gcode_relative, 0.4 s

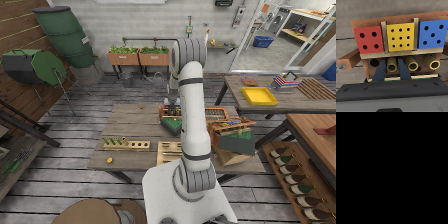R 547 -75 111, 0 0 -100, -32 -95 0, 29. Base. Head -17 50. Camera -2 127 789, 62 -19 -76, -29 -96 0

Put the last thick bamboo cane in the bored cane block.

G91 G1 X-0.9 Y3.8 Z33.2 A0.0 B0.0 C0.0 S32.9
